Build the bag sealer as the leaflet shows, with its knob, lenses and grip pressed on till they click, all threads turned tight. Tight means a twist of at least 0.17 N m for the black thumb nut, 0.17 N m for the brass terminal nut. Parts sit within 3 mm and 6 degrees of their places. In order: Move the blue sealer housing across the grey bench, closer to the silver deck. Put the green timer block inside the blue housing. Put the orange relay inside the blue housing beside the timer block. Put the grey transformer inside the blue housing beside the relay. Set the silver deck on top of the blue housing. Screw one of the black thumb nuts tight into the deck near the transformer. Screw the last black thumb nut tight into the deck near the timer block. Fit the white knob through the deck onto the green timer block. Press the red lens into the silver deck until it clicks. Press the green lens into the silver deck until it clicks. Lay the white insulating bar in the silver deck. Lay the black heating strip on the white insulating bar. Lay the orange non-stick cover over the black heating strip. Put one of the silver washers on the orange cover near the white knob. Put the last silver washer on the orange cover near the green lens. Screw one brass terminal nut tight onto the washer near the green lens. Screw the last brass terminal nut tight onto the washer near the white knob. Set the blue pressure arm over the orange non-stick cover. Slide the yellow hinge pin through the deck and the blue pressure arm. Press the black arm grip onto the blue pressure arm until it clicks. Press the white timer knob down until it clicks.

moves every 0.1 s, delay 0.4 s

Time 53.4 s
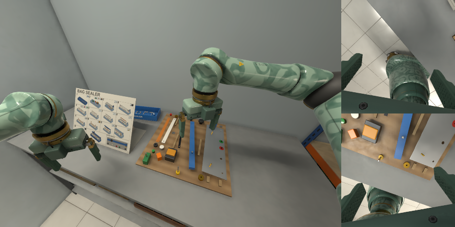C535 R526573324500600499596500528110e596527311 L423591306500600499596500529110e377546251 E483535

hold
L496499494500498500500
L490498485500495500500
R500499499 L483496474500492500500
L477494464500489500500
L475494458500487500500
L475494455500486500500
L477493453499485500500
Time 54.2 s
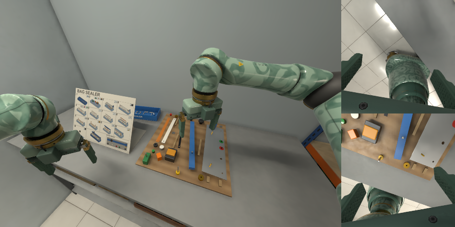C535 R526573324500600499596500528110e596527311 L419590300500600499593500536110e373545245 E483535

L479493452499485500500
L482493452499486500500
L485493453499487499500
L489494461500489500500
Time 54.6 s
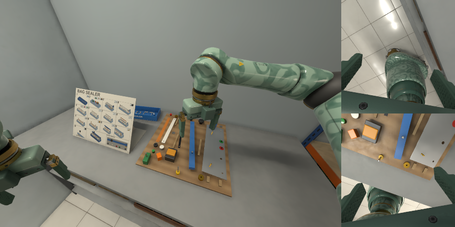C535 R526573324500600499596500528110e596527311 L408587281500600500584500554110e366542223 E483535

L493496471500491500500
L496498483499495500500
L498499493
hold
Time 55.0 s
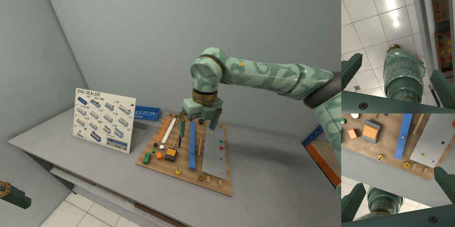C535 R526573324500600499596500528110e596527311 L401585262500600500572500569110e365541200 E483535

hold
hold
hold
hold
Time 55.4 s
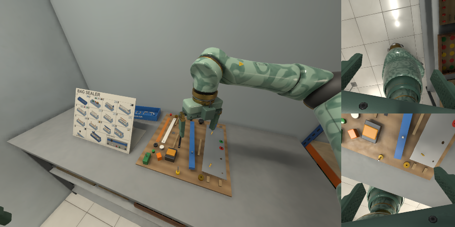C535 R526573324500600499596500528110e596527311 L400584258500600500569500573110e366541195 E483535

B502503501
B506508502
B511513502
B515518503
B518523505
B521527506
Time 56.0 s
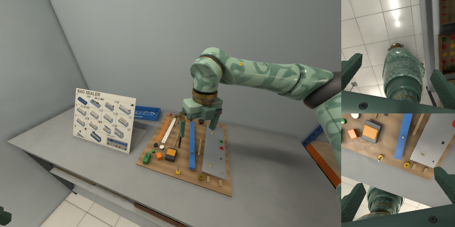C535 R526573324500600500596500528110e594527312 L400584258500600499569500572110e364541195 E483535

B524529506
B525532506
B527534507
B528534507
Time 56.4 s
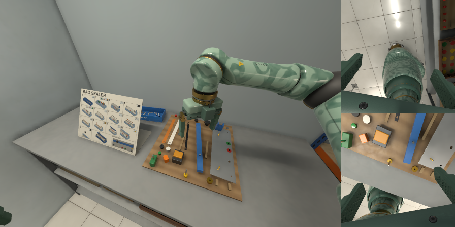C535 R526573324500600499596500528110e593527312 L400584258500600499569500572110e364541195 E483535

B528534507
B526534507
B525533507
B524530506
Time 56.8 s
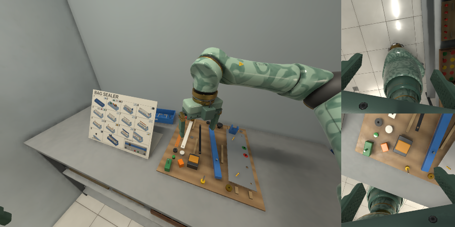C535 R526573324500600499596500528110e593527312 L400584258500600499569500572110e364541196 E483535

B522526506
B518523505
B515519504
B511514503
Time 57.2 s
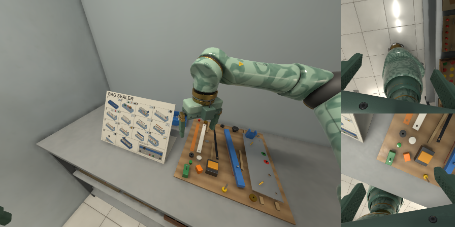C535 R526573324501600499596500528110e594527312 L400584258500600499569500572110e364541196 E483535

B507508502
hold
hold
hold
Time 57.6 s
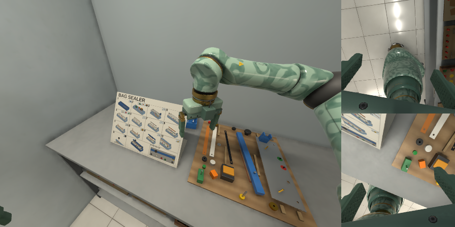C535 R526573324501600499596500528110e595527312 L400584258501600499569500572110e366541195 E483535

hold
hold
hold
hold
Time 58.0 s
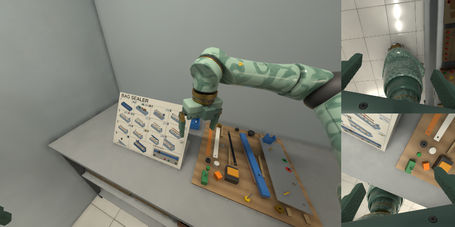C535 R526573324500600499596500528110e595527311 L400584258500600499569500572110e366541195 E483535

hold
L500501500
R500499499e500502501 L500504500e500505501
Re500504501 L500508500e499509501
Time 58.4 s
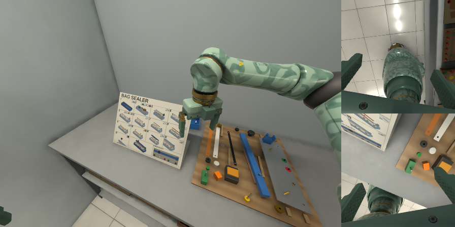C535 R526573324500600499596500528110e596527311 L400584258500600499569500572110e366541195 E483535

Re500505502 L500510500e499511501
R500498500e499506502 L500512500e499513501
R501498499e499508503 L500515499e499515501
Re499509503 L500517500e499516501
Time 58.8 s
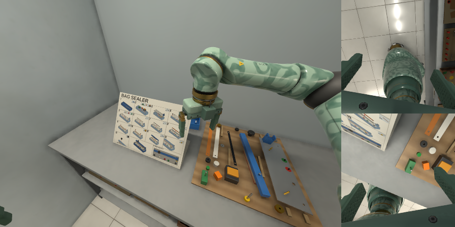C535 R526572324500600499596500528110e596527311 L400584257500600499569500572110e366541195 E483535

Re499509503 L500518500e499517501
Re498509504 L500520499e499517500
R500499499e498509504 L500521499e500516500
Re498508503 L500520500e499515500
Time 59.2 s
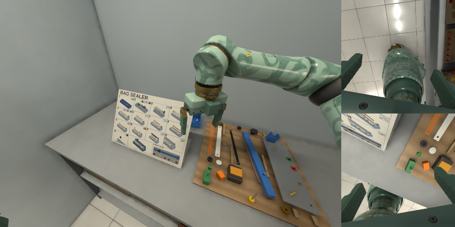C535 R527565321500600500596500528110e596524309 L401584255500600499569500573110e366541192 E483535

Re498508502 L500517500499500499500e500514501
Re498507502 L499515501e500513503
Re498507502 L499515502499500500500e499512504
R500500499e498507502 L500515502498500500500e499512504
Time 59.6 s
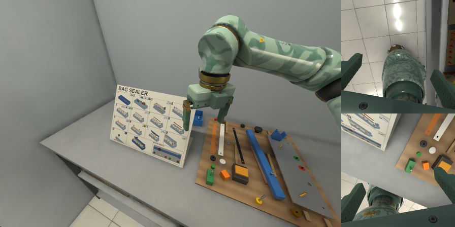C535 R528558317500600500596500528110e597521308 L402586251500600499569500572110e367541189 E483535

Re498507502 L500515502498500499500e499511505
Re498507502 L499517502498500499500e499511504
Re498507502 L499518502e499510505
Re498507502 L499516503498500500500e499509505
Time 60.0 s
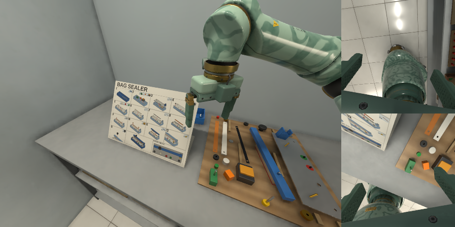C535 R529552314500600500596500528110e597517306 L402587249501600498569501572110e368541187 E483535

Re498507502 L500514502e499506505
R500501500e498508502 L500512502499500499500e499507504
Re498507502 L499509501499500499500e500508503
R500500499 L500505501
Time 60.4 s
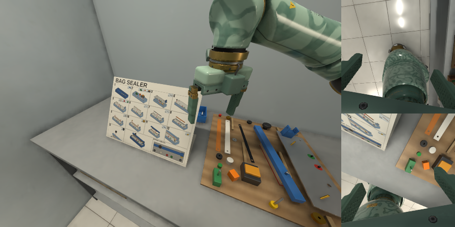C535 R530546311500600500596500528110e597514304 L403589247502600495569503572110e368539187 E483535

hold
L500500499
hold
hold
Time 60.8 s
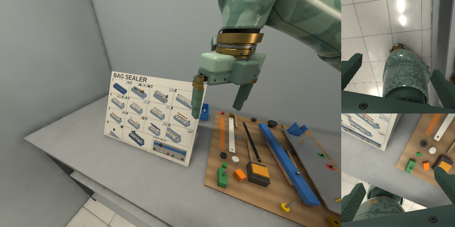C535 R531539308500600500596500528110e597510301 L404586244503600493569503572110e369535184 E483535

hold
E496498
E476487
E446472
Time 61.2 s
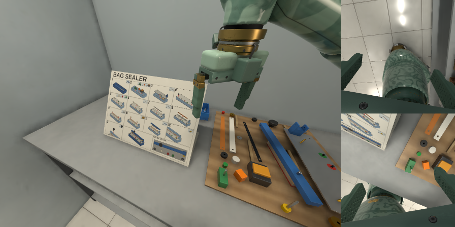C535 R531539308501600500596500528110e597510301 L404587244503600493569503572110e369535184 E483535

E417457
E404450
E413455
E441469
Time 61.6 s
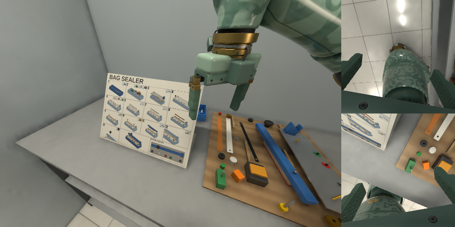C532 R524541310501600500593500536110e590511309 L403588236503600493562503578110e373536172 E478533

hold
hold
hold
hold
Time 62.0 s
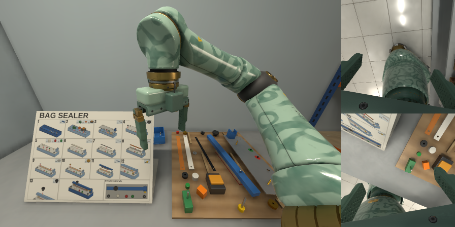C521 R492545312501600500574500568110e555515335 L406592199506600495530503595110e402540129 E457522

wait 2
R501501502499503500500
R502502504499507499496
R503504506498511498500
R503505508498514498496
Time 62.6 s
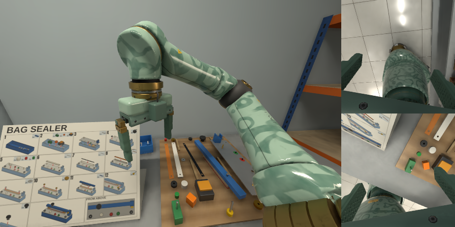C520 R489545311501600500571500571110e551516337 L408593195506600495526503597110e406541125 E454520

R504506510497517498500
R504506510497518498497
R504506510497518498500
R504506510497518499497
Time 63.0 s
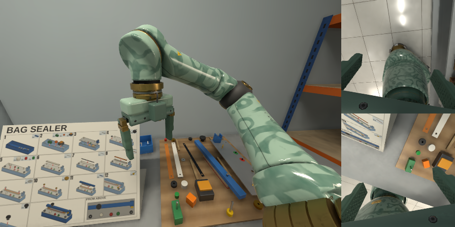C520 R490547313502600497579500561105e552518338 L408593195506600495526503597110e406541125 E454520

R503506510497518499500
R503506510497517499500
R503506510496517499500
R503506510496518500495
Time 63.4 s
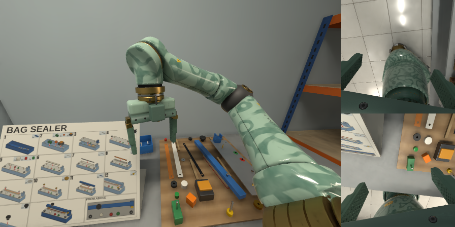C520 R491550318504600492592499538099e555521339 L408593195506600495526503597110e406541125 E454520

R503506510497518500500
R503506509497518500500
R503506509496518500500
R503507510496518501495
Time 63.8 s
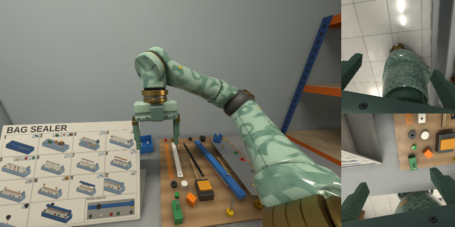C520 R492553322502599486599499512094e558526340 L408593195506600495526503597110e406541125 E454520

R502506511497518501500
R502506511497517501497
R501506510496517501500
R500507510497518502500
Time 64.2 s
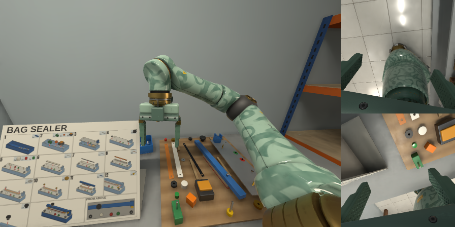C520 R494555327497598480599500484089e562530340 L408593195506600495526503597110e406541125 E454520

R500507511497518502500
R499506511497517502495
R498506511497518502500
R497506511497518502497
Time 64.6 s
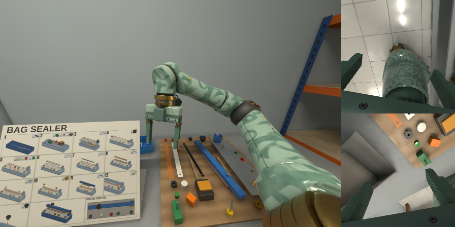C520 R494558331490597477591499459086e566535340 L408593195506600495526503597110e406541125 E454520

R496506511497518503500
R495506511498518503497
R493507512498517503500
R490508514498516503489
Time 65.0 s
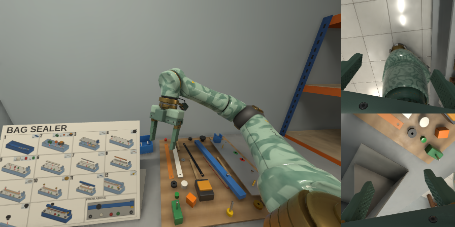C520 R493562336481595477577500436078e569539340 L408593195506600495526503597110e406541125 E454520

R478513520498513502500
R465517525499510502490
R456518525500508502500 L500500500
R452517522500508501489
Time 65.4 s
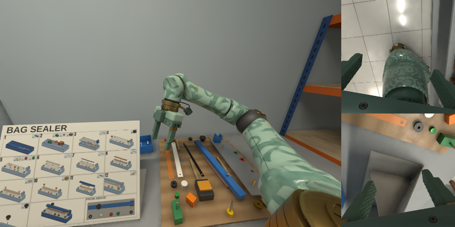C520 R491565342471593479557500418064e571542340 L408593195506600495526503597110e406541125 E454520

R451515520500508501500
R451515520500508502489
R451515520500508502500
R452515520501508502490
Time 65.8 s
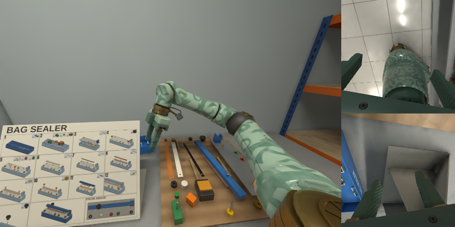C520 R475572352466592482544499410043e557545343 L408593195506600495526503597110e406541125 E454520

R452515520501507502500
R455514519501507502497
R465512514501505502500
R476509509501503502500
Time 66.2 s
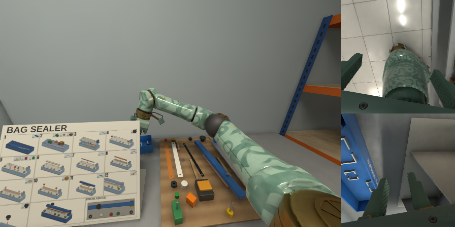C520 R454579361463592486533498405022e537547343 L408593195506600495526503597110e406541125 E454520

R488505505501502501500
hold
hold
hold
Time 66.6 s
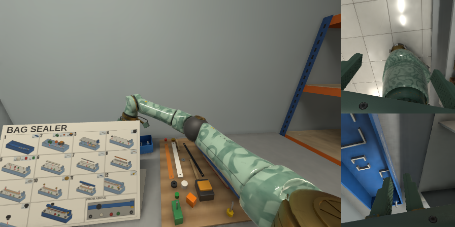C520 R438585369460591489524499403019e520547339 L408593195506600495526503596110e406541125 E454520

hold
hold
R500498500
hold
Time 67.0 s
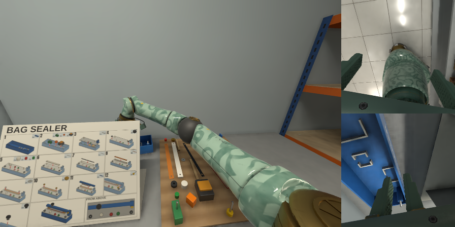C520 R435586370459591490523500403019e519548339 L408593195506600495526503597110e406541125 E454520

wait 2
R500508500
R500517501500501499500
R500521501
R500520501
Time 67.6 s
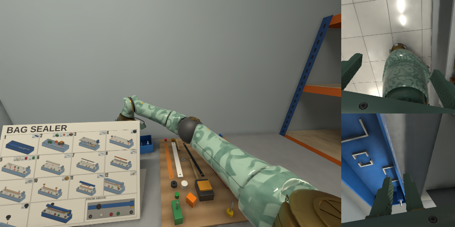C520 R435585370459591490523500403019e519547339 L408593195506600495526503597110e406541125 E454520

R501520500
R501519500
R500516500
R500512500
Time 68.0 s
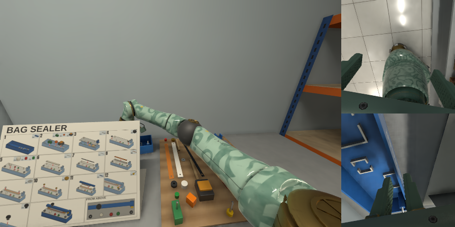C520 R435593370460591491522500402019e519551338 L408593195506600495526503597110e406541125 E454520

R501507499
hold
hold
R500499500500500500482
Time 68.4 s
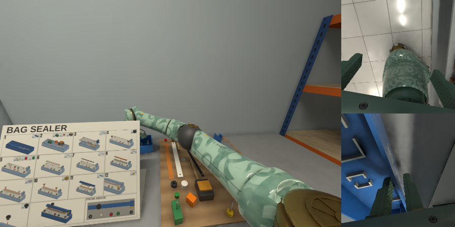C520 R435600370460591491522500402019e519555338 L408593195506600495526503597110e406541125 E454520

hold
hold
hold
R500498500
